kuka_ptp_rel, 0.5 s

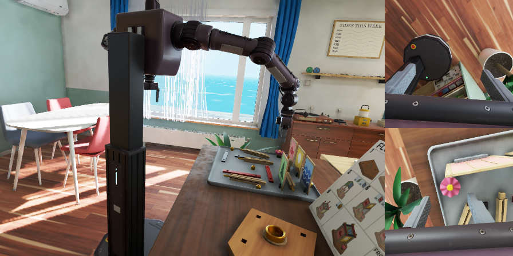R joints 65 72 -95 56 -62 9 -27, 406 -612 113, -1 0 -100, -97 -24 1, 62. L joints 89 69 -109 136 -76 -14 45, 301 237 217, 0 0 -100, 94 -35 0, 110. Torso joints 937. Base. Camera -795 -773 422, 83 50 -25, 53 -85 7

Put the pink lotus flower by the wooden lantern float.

R: PTP_REL {A1 -3.53, A2 -2.96, A3 -0.49, A4 -3.87, A5 3.66, A6 1.71, A7 0.34}
L: PTP_REL {A1 0.00, A2 0.13, A3 -0.02, A4 0.10, A5 0.01, A6 -0.05, A7 -0.04}
